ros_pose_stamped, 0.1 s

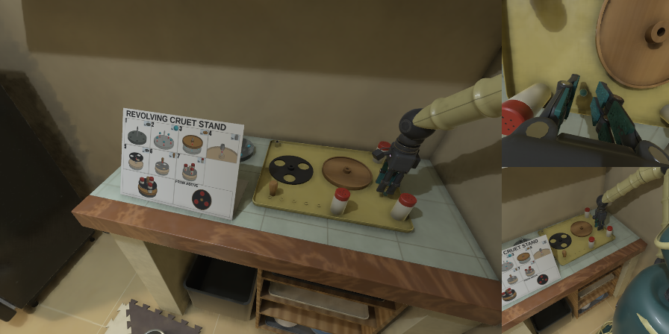R 636 -537 55, 0 0 -100, 90 -44 0, 32. Base. Camera 135 -11 596, 76 -10 -64, -12 -99 0
pose: {position: {x: 0.6358, y: -0.5372, z: 0.0545}, orientation: {x: -0.848, y: -0.530, z: -0.003, w: 0.001}}
gripper: {position: 0.0318}
base: {forward: 0.0000, left: 0.0000, turn_left: 0.000}

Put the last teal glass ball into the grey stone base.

pose: {position: {x: 0.6360, y: -0.5371, z: 0.0507}, orientation: {x: -0.855, y: -0.519, z: -0.003, w: 0.001}}
